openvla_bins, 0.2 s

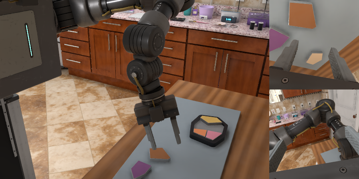R -156 -241 633, 70 -27 67, 72 26 -65, 110. L 85 144 777, 28 94 21, 96 -26 -13, 58. Camera 570, 0 -89 -46

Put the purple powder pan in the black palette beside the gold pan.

128 128 128 128 128 128 255 100 142 120 159 169 163 134
